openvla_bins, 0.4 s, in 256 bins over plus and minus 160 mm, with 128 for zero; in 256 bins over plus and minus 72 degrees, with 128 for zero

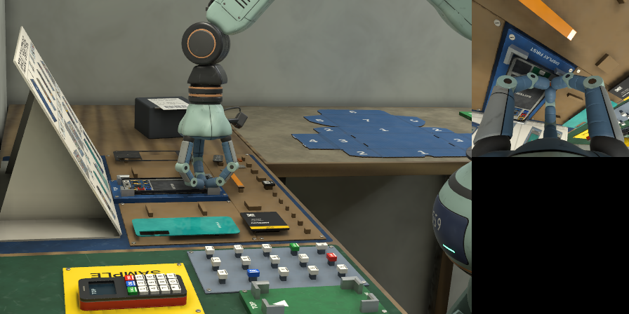R -56 54 1385, -2 99 14, 28 14 -95, 4, tips 0 -10 133, 9 5 133, -9 5 133. Base. Camera 435, 6 -96 -26

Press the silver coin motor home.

128 128 128 128 128 128 23 128 126 128 132 130 128 124 130 128 128 128 128
